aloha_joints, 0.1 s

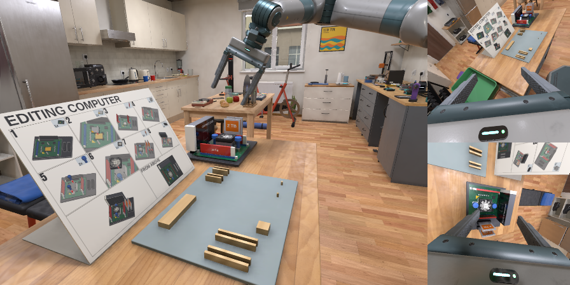R joints 118 55 -116 114 -103 70 -16, 656 -339 235, 45 -8 -89, 86 -21 46, 110. L joints 17 93 -6 100 -48 62 -63, 554 482 329, 48 -62 -62, -86 -47 -19, 128. Torso joints 742. Base. Camera 552 478 337, 19 -93 -32, -98 -19 -3
[0.296, 1.632, -0.106, 1.750, -0.837, 1.084, -1.097, 1.00, 2.060, 0.957, -2.033, 1.989, -1.794, 1.227, -0.276, 0.86, 0.742, 0.000, 0.000, 0.000]

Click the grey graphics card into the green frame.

done
